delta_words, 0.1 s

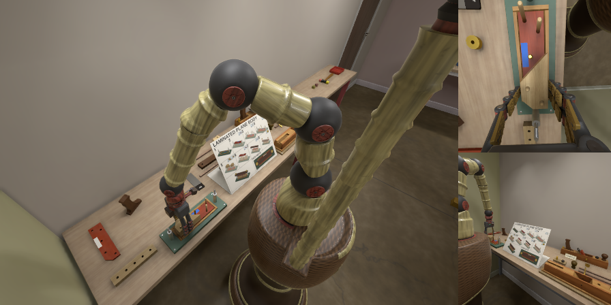R -186 853 441, 0 100 -1, 73 0 -69, 64. Base. Camera 914, 1 69 72, 100 -2 0

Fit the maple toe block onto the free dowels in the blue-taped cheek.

R up 1 tipaway 0 open 2 B500500500
